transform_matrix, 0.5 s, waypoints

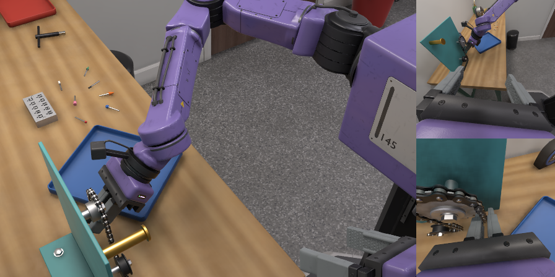R 608 -294 55, 75 -5 -66, -6 -100 0, 14. L 396 53 219, 19 -86 -47, -93 -1 -36, 94. Camera 724 232 766, -41 -58 -71, -81 58 -1
right matrix: 0.655 -0.061 0.753 0.608 -0.042 -0.998 -0.045 -0.294 0.755 -0.002 -0.656 0.055; gripper: 0.014
left matrix: -0.309 -0.931 0.193 0.396 -0.504 -0.012 -0.863 0.053 0.806 -0.364 -0.466 0.219; gripper: 0.094

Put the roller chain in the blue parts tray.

right matrix: 0.654 -0.052 0.755 0.607 -0.036 -0.999 -0.037 -0.331 0.755 -0.002 -0.655 0.092; gripper: 0.000
left matrix: -0.309 -0.931 0.194 0.396 -0.504 -0.012 -0.863 0.053 0.806 -0.364 -0.466 0.219
